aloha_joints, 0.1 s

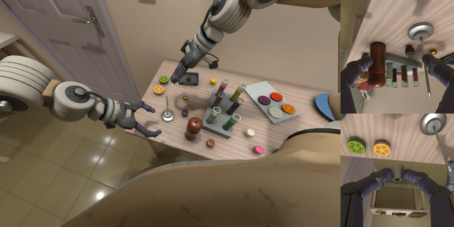R joints 115 41 -96 118 -62 9 24, 415 -143 166, 26 41 -87, -85 52 0, 15, tips 0 -16 146, 0 16 146. L joints 82 24 -78 125 -60 -9 6, 287 -25 101, 0 -67 -74, 100 -1 0, 74, tips 0 45 146, 0 -45 147. Torso joints 468. Base. Head -18 59. Camera 89 -21 471, 49 -16 -86, -30 -95 0
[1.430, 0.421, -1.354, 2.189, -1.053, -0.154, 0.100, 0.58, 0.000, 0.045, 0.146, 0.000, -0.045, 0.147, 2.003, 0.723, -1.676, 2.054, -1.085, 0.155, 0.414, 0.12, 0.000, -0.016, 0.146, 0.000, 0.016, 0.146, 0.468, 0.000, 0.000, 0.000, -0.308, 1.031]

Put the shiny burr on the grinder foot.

[1.428, 0.421, -1.355, 2.188, -1.052, -0.156, 0.098, 0.59, 0.000, 0.045, 0.146, 0.000, -0.045, 0.147, 2.023, 0.709, -1.653, 2.062, -1.071, 0.257, 0.306, 0.00, 0.000, -0.003, 0.141, 0.000, -0.003, 0.139, 0.469, 0.000, 0.000, 0.000, -0.308, 1.029]
